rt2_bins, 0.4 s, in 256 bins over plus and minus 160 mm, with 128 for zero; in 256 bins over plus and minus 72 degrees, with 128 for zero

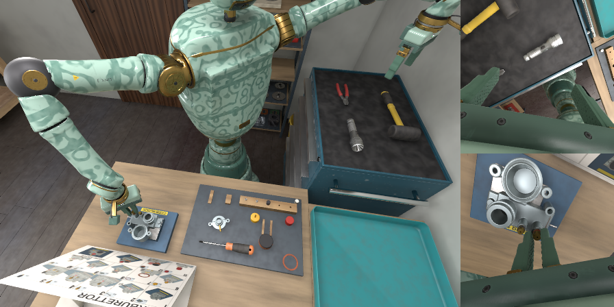R 177 -541 115, 0 0 -100, -21 -98 0, 12. L 458 361 476, 0 0 -100, 0 -100 0, 110. Base. Camera 637 -446 867, -48 36 -80, 60 80 0

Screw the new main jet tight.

0 128 128 128 128 128 49 236 128 128 128 128 128 128 0 128 128 128
